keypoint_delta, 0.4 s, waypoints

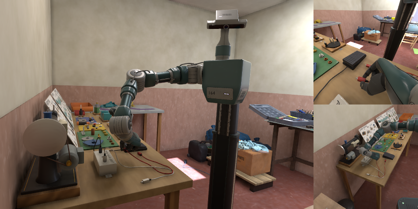R -137 323 897, -38 81 44, 76 0 65, 3, tips 15 33 124, 16 57 126, 7 44 67, -10 41 59, -22 41 54. Base. Camera 1203, 1 12 99, 100 -4 0

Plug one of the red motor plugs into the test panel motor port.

R469461500541523487539524475t500506498i500494498m500500500r500500500l500500500
